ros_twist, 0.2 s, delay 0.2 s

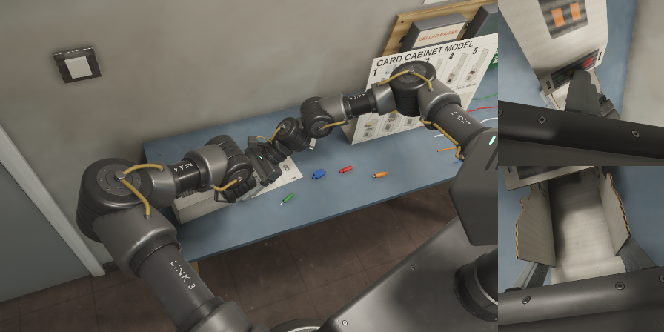R 569 -27 17, 11 71 -69, 99 -15 0, 82. L 572 30 101, 54 -20 -82, 65 -52 55, 0. Camera 111 332 979, 42 -36 -83, -58 -82 6

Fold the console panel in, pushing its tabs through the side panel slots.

right_twist: {linear: {x: 0.000, y: 0.000, z: 0.000}, angular: {x: 0.00, y: 0.00, z: 0.00}}
right_gripper: {position: 0.081}
left_twist: {linear: {x: 0.003, y: 0.015, z: -0.022}, angular: {x: 0.00, y: 0.00, z: 0.00}}
left_gripper: {position: 0.002}
